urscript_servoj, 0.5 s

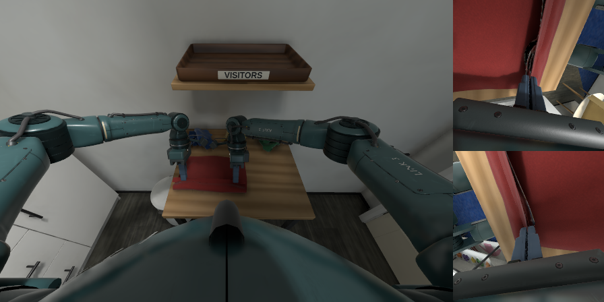R joints 75 11 -99 66 -76 89 -35, 420 -35 29, -46 0 -89, 89 -1 -46, 2. L joints 80 30 -104 78 106 -88 -44, 423 164 41, -47 -1 -88, -88 0 47, 2. Torso joints 370. Base. Head 0 48. Camera 108 0 536, 67 0 -74, 0 -100 0
servoj([1.3135, 0.1899, -1.7346, 1.1588, -1.3238, 1.5450, -0.6163]) # right
rq_move(251) # right
servoj([1.3940, 0.5209, -1.8172, 1.3549, 1.8563, -1.5373, -0.7745]) # left
rq_move(251) # left
set_torso([0.370])
set_base([0.000, 0.000, 0.0000])
set_head([0.0011, 0.8375])

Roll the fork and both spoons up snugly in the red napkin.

servoj([1.2992, 0.1606, -1.7296, 1.0812, -1.2960, 1.5848, -0.6607]) # right
rq_move(248) # right
servoj([1.3799, 0.4990, -1.8121, 1.2975, 1.8812, -1.5680, -0.8058]) # left
rq_move(248) # left
set_base([0.000, 0.000, -0.0001])
set_head([0.0034, 0.8361])
